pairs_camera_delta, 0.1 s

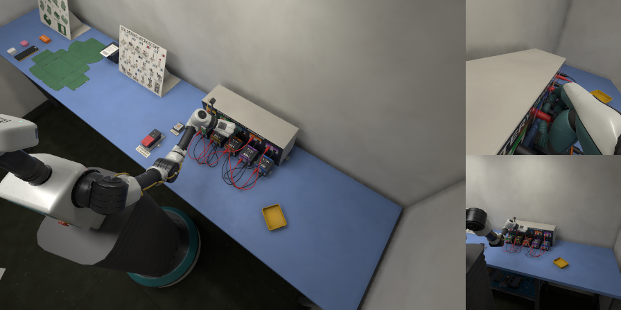R 19 -130 1313, 46 19 87, 82 28 -50, 7, tips 16 31 106, 18 61 109, 7 45 63, -11 44 56, -22 42 51. Base. Camera 1207, -3 -49 -87

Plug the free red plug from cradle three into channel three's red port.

position x=+0 y=+0 z=+0 grip=+5 thumb thumb_x=+1 thumb_y=-3 thumb_z=+0 index index_x=-1 index_y=+6 index_z=-1 middle middle_x=+0 middle_y=-1 middle_z=+6 ring ring_x=+0 ring_y=-3 ring_z=+3 little little_x=+0 little_y=-2 little_z=+5
